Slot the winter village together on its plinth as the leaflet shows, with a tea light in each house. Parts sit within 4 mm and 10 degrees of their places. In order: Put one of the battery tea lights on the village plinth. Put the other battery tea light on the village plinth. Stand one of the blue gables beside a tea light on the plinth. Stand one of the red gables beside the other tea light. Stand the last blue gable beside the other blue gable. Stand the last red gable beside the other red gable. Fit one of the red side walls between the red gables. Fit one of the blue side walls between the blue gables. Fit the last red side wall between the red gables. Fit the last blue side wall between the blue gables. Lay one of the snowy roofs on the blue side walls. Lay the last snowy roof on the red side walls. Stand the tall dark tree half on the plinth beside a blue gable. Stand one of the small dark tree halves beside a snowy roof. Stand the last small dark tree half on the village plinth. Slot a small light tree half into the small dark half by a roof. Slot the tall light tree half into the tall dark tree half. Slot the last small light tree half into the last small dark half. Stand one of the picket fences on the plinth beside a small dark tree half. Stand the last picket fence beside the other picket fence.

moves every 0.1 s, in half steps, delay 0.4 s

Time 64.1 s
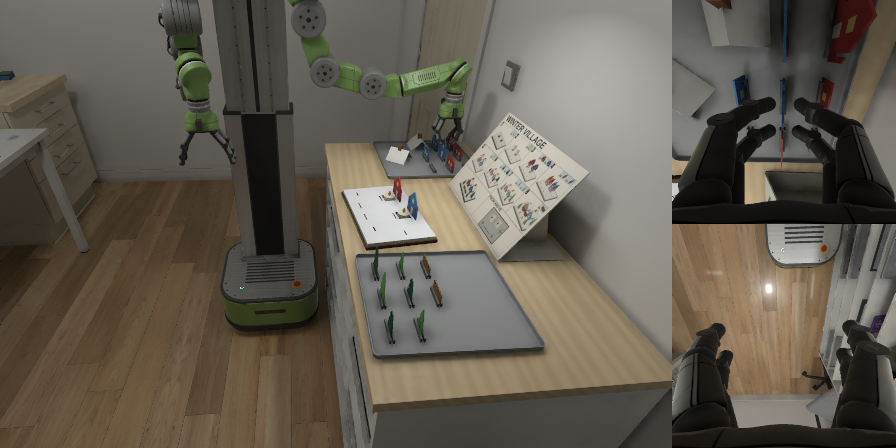C534 R408628521500600500599500512126t518426647i518574647m482574647r482426647e383593588 L611645609500600500599500511019t519518646i518483647m482483647r482517646e534592605

Lt500494500i500506500m500506500r500495500
Lt500494500i500506500r500495500
Lt500495497i500506497m500508496r500494497
Lt500487493i500520489m500522488r500481490
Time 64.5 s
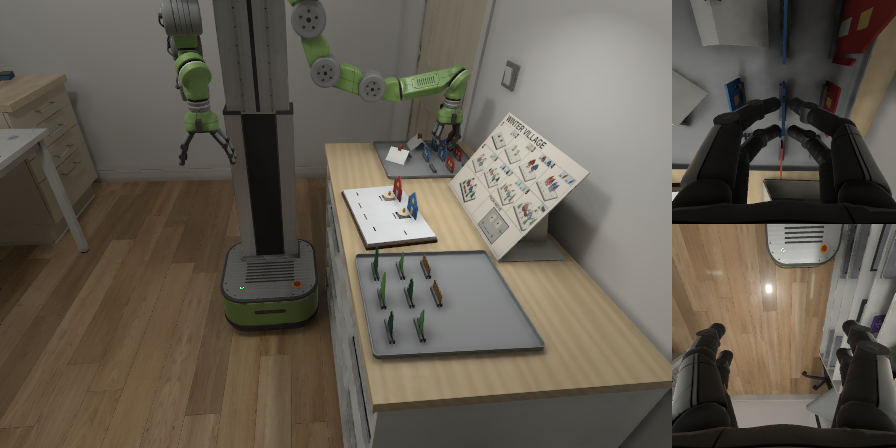C534 R408628521500600500599500512126t518426647i518574647m482574647r482426647e383593588 L611649609500600500599500511007t519511647i518489647m482490647r482512647e534593605

Lt500478486i500532478m500534477r500469480
Lt500475485i500534477m500536475r500466477
hold
L498494501r500467478
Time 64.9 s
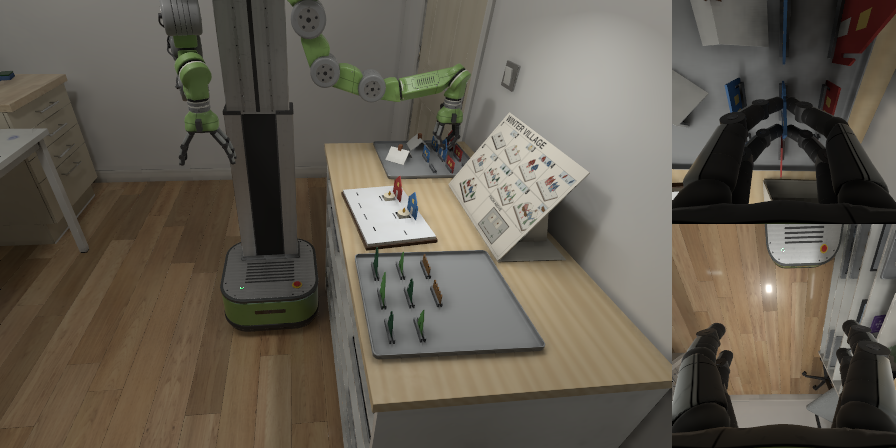C534 R408628521500600500599500512126t518426647i518574647m482574647r482426647e383593588 L611648609500600500599500511000t519508648i518492648m482493648r482509647e534593605

L498484501
L498472501
L497456499
L494446494
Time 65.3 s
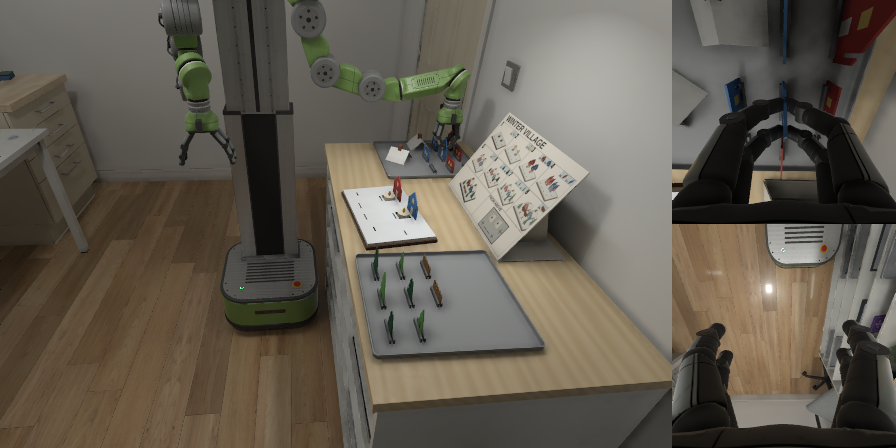C534 R408628521500600500599500512126t518426647i518574647m482574647r482426647e383593588 L611649609500600500599500511000t519507646i518494646m482495646r482507646e534593605

L480446470
L464452442500498500500
L453464418
L448476407500498500500
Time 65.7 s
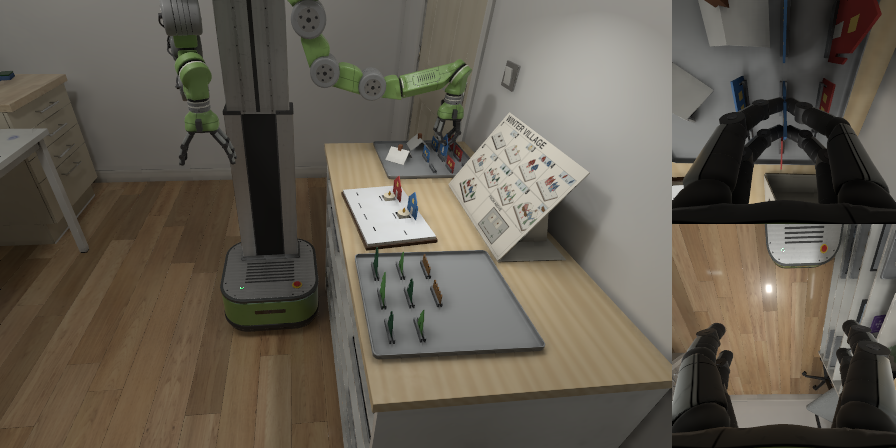C534 R408628521500600500599500512126t518426647i518574647m482574647r482426647e383593588 L611643609500600500599500511000t519507646i518494646m482495646r482507646e534591605

L447484405500498500500
L447486405500496500500
L447486405
L447484405
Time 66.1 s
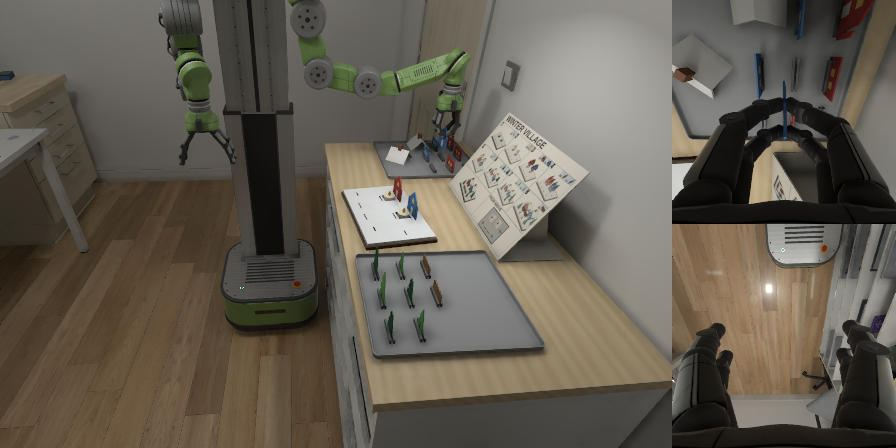C534 R408628521500600500599500512126t518426647i518574647m482574647r482426647e383593588 L605633598501600500599499512000t519507646i518494646m482495646r482507646e529590600

L447484405498498501500
L447484405
L446484406500498500500
L447482408500498500500
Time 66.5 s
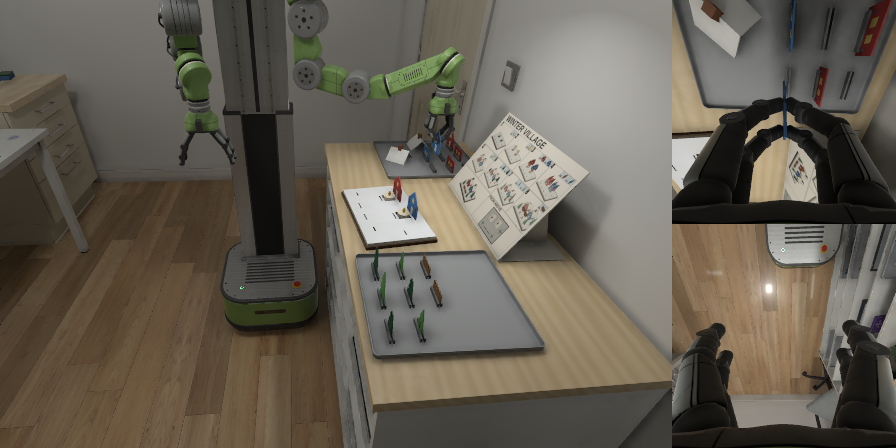C534 R408628521500600500599500512126t518426647i518574647m482574647r482426647e383593588 L594630577502600501599498514000t519507646i518494646m482495646r482507646e521591593

L448482407500498500500
L448484407498496501500
L448484407497496499500
L447484408
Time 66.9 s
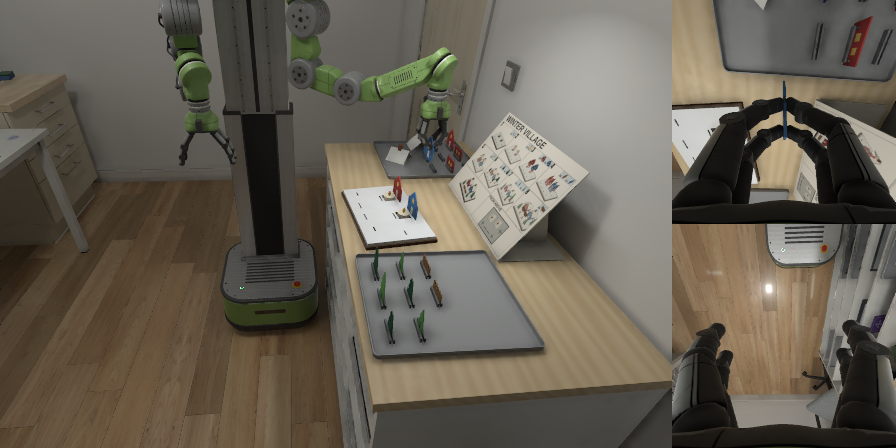C534 R408628521500600500599500512126t518426647i518574647m482574647r482426647e383593588 L583627556502600501599497515000t519507646i518494646m482495646r482507646e515591586

L446484406
L447486408500498500500
L448498407
L451516410499498498500
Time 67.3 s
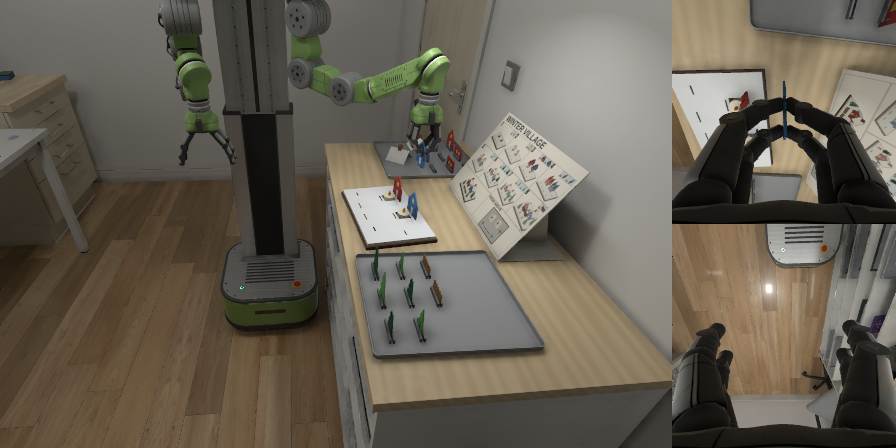C534 R408628521500600500599500512126t518426647i518574647m482574647r482426647e383593588 L572624536503600501598497518000t519507646i518494646m482495646r482507646e512589578

L457544423
L464566438497498499500
L472572454
L478564467
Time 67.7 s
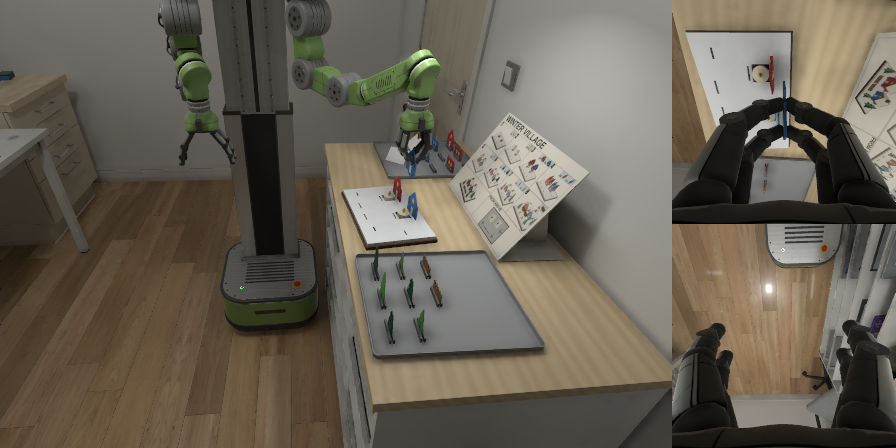C534 R408628521500600500599500512126t518426647i518574647m482574647r482426647e383593588 L560622515503600502598496519000t519507646i518494646m482495646r482507646e511588567

L485550477
L491534487
L495516496499500498500
L496504501
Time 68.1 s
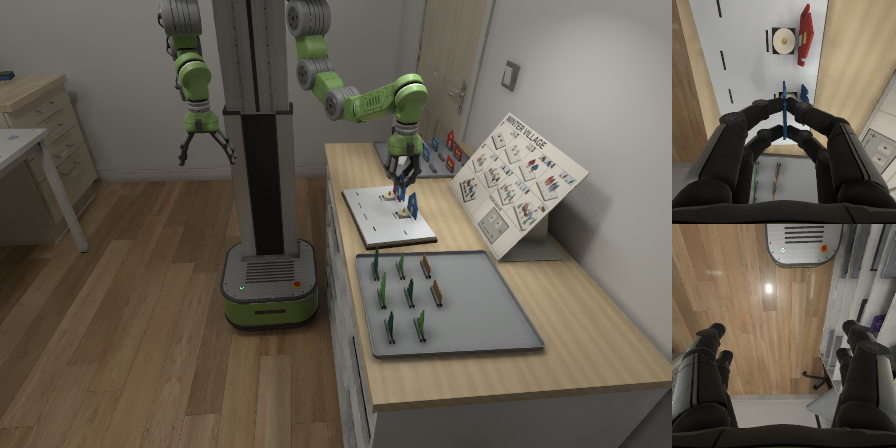C534 R408628521500600500599500512126t518426647i518574647m482574647r482426647e382593588 L552634500504600502598496520000t519507646i518494646m482495646r482507646e509597559

hold
hold
hold
hold
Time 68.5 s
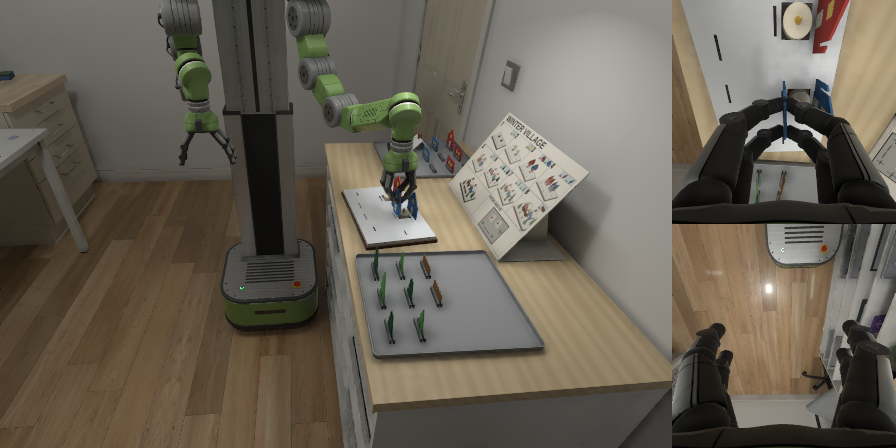C534 R408628521500600500599500512126t518426647i518574647m482574647r482426647e382593588 L550643496504600502598496520000t519507646i518494646m482495646r482507646e508601558

hold
L499504503498500501500
L498512501498502504500
L498512501
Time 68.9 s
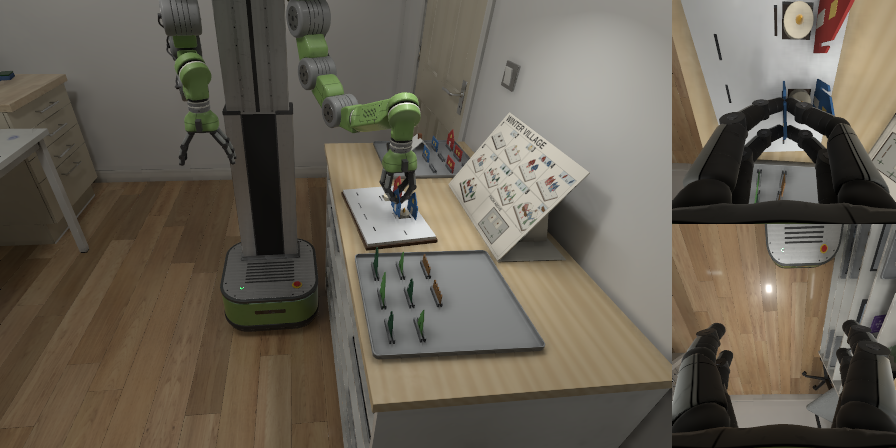C534 R408628521500600500599500512126t518426647i518574647m482574647r482426647e382593588 L550643496504600501598495520000t519507646i518494646m482495646r482507646e508601558

L501510502
L499510503
L498510501
L498506501
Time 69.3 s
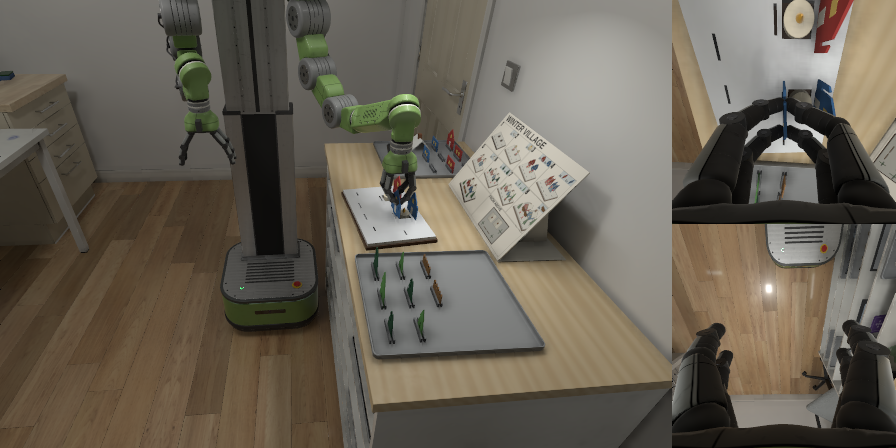C534 R408628521500600500599500512126t518426647i518574647m482574647r482426647e383593588 L550644496503600501598497520000t519507646i518494646m482495646r482507646e508602559

hold
hold
hold
hold
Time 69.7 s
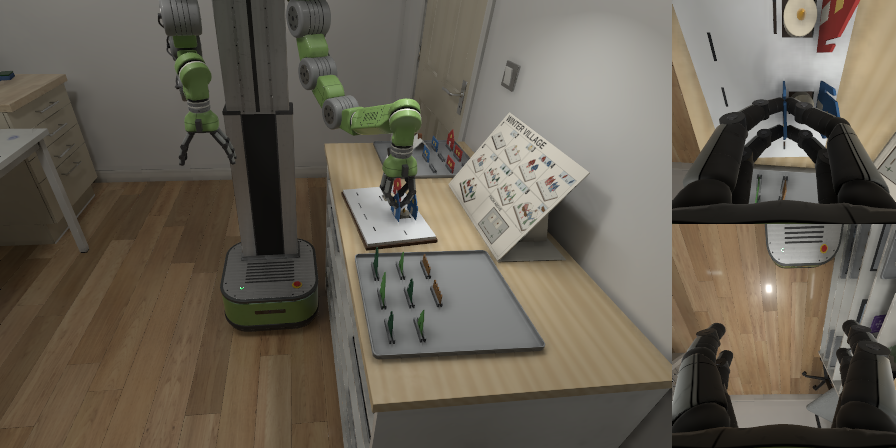C534 R408628521500600500599500512126t518426647i518574647m482574647r482426647e383593588 L550647496503600501598497520000t519507646i518494646m482495646r482507646e508602559

hold
hold
Lt500488494i500518491m500519490r500482491
Lt501500500i500501500m500501500r500499500
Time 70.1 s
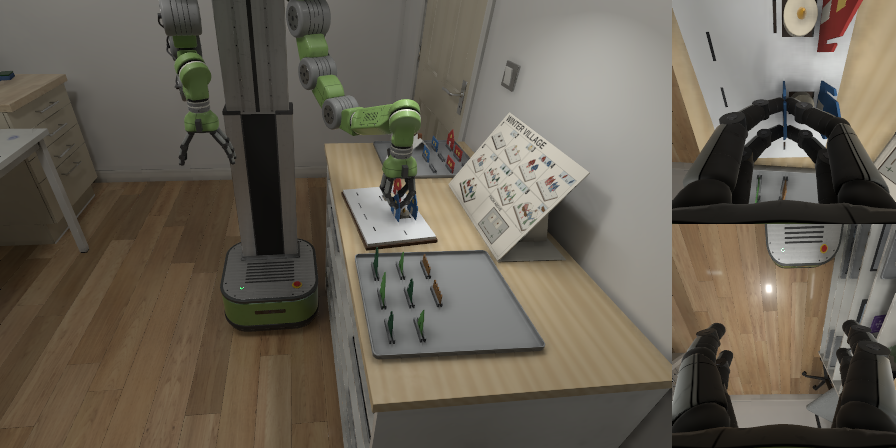C534 R408628521500600500599500512126t518426647i518574647m482574647r482426647e383593588 L550647496503600500598497520000t519506646i518494646m482495646r482507646e508603559

Lt500501500i500499500m500499500r500501500
L498500501t500501500i500499500m500499500r500501500
Lt500502499i500498499m500498499r500501499
Lt500502499i500498499m500498499r500502499
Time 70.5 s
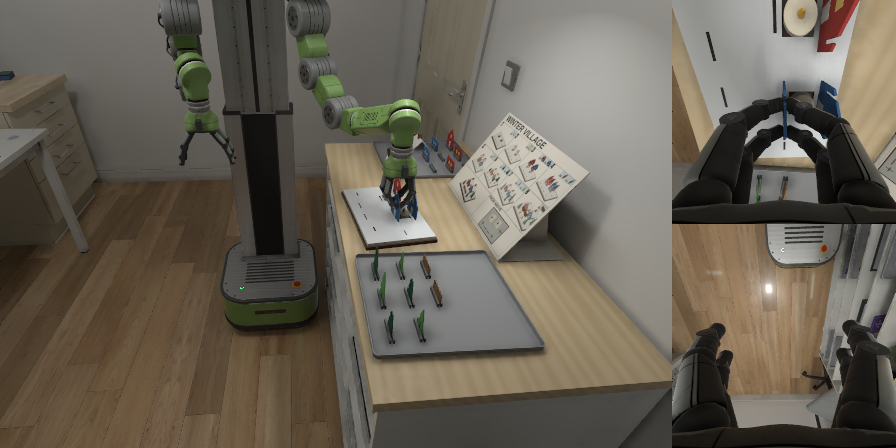C534 R408628521500600500599500512126t518426647i518574647m482574647r482426647e383593588 L550647496503600500598497520000t519507646i518494646m482495646r482507646e508603559

Lt499507500i500493500m500491500r500507500
Lm500492500
Lt499504501r500504501
Lm500498500
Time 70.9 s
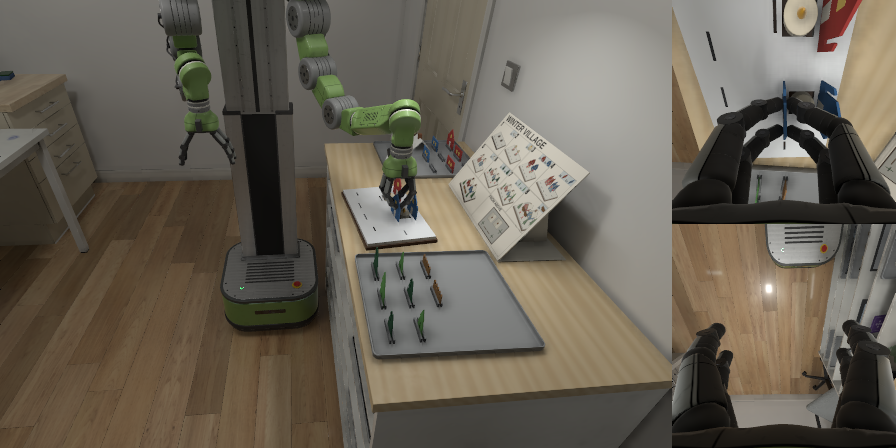C534 R408628521500600500599500512126t518426647i518574647m482574647r482426647e383593588 L550647496503600500598497520002t519509646i518492646m482492647r482510646e508603559

hold
L498496501
L498484501
L497464502
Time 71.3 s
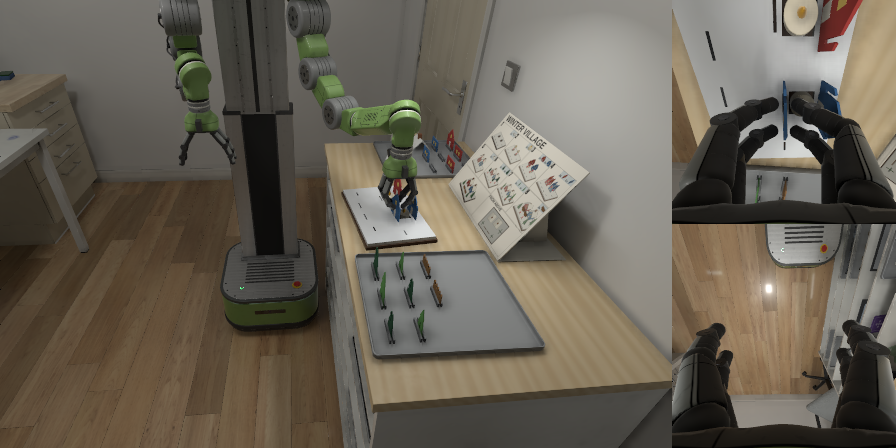C534 R408628521500600500599500512126t518426647i518574647m482574647r482426647e383593588 L550647496503600500598497520014t518515646i518486646m482485646r482516646e508603559

L498448504
L499438503
L498440501
L498452501
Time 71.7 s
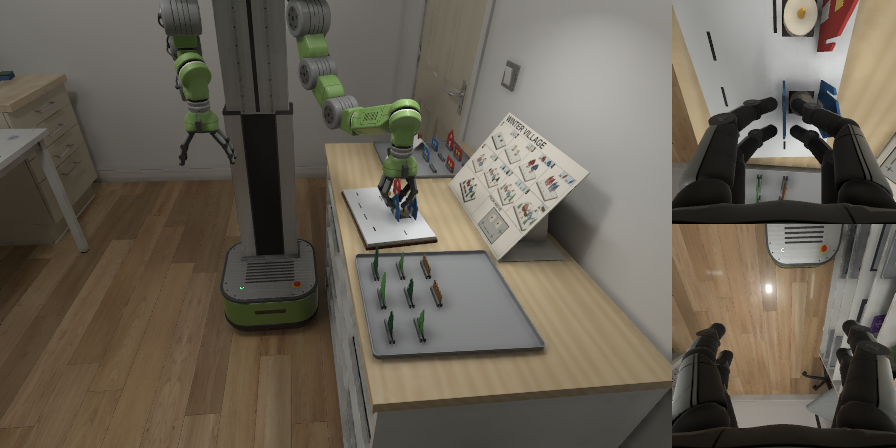C534 R408628521500600500599500512126t518426647i518574647m482574647r482426647e383593588 L550646496503600500598497520015t518515647i518485646m482485646r482516647e508602559

L498472501
L499488503
hold
hold
